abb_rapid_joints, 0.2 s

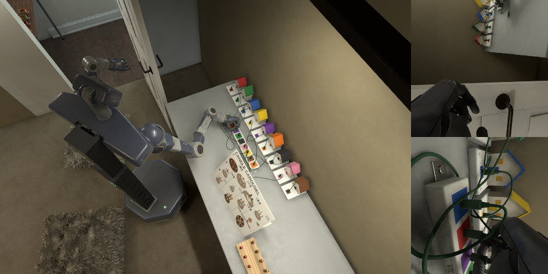R joints 35 39 -63 53 -26 -72 35, 566 -433 42, -26 -70 -67, 93 -37 3, 1, tips 17 35 107, 18 56 109, 6 45 63, -11 43 56, -22 42 51. L joints 72 43 -35 125 66 -100 -60, 421 330 353, 55 32 -77, -50 87 0, 12, tips 17 -28 107, 17 -66 108, 6 -43 75, -10 -40 66, -21 -39 59. Torso joints 616. Base. Camera -221 -742 1607, 36 26 -89, 54 -84 -3
T_ROB_R: MoveAbsJ [34.7,39.4,-62.6,52.8,-25.8,-72.4,35.3], vmax, fine, tool0;
T_ROB_R: g_MoveTo 0.9;
T_ROB_R: Set_thumb [17.1,34.8,106.5];
T_ROB_R: Set_index [18.4,56.3,108.8];
T_ROB_R: Set_middle [6.5,45.0,63.0];
T_ROB_R: Set_ring [-10.5,43.0,55.9];
T_ROB_R: Set_little [-22.2,42.0,50.8];
T_ROB_L: MoveAbsJ [72.5,43.4,-34.8,125.4,66.1,-100.1,-60.5], vmax, fine, tool0;
T_ROB_L: g_MoveTo 11.5;
T_ROB_L: Set_thumb [17.2,-28.1,106.7];
T_ROB_L: Set_index [17.3,-66.0,108.2];
T_ROB_L: Set_middle [6.1,-43.2,74.6];
T_ROB_L: Set_ring [-10.0,-40.0,66.2];
T_ROB_L: Set_little [-21.1,-39.2,59.2];
Set_torso [616.5];
Set_base [0.0,0.0,0.0];

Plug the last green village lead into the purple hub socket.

T_ROB_R: MoveAbsJ [37.1,38.1,-61.8,55.8,-24.9,-70.2,35.8], vmax, fine, tool0;
T_ROB_R: g_MoveTo 0.1;
T_ROB_R: Set_thumb [18.6,42.5,103.3];
T_ROB_R: Set_index [19.8,48.6,104.4];
T_ROB_R: Set_middle [6.5,45.1,62.8];
T_ROB_R: Set_ring [-10.7,43.2,55.6];
T_ROB_R: Set_little [-21.8,42.0,50.8];
T_ROB_L: MoveAbsJ [72.4,43.5,-34.8,125.3,66.0,-100.1,-60.5], vmax, fine, tool0;
T_ROB_L: Set_thumb [17.2,-28.0,106.7];
T_ROB_L: Set_index [17.2,-65.9,108.0];
T_ROB_L: Set_middle [5.8,-43.8,75.5];
T_ROB_L: Set_ring [-10.1,-40.1,66.5];
T_ROB_L: Set_little [-20.7,-39.2,59.4];
